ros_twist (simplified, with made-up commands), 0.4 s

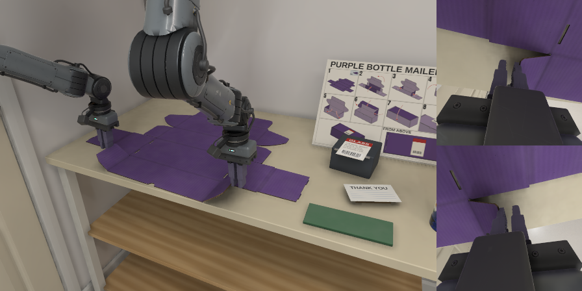R 189 -251 43, -1 -5 -100, -4 -100 5, 12. L 206 244 41, 0 5 -100, -4 -100 -5, 12. Base. Camera -510 -564 567, 78 41 -47, 45 -89 -3

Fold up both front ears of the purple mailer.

right_twist: {linear: {x: 0.005, y: 0.136, z: 0.046}, angular: {x: 0.00, y: 0.00, z: 0.00}}
right_gripper: {position: 0.014}
left_twist: {linear: {x: -0.005, y: -0.136, z: 0.053}, angular: {x: 0.01, y: 0.00, z: 0.00}}
left_gripper: {position: 0.014}
cmd_vel: {linear: {x: 0.000, y: 0.000}, angular: {z: 0.000}}
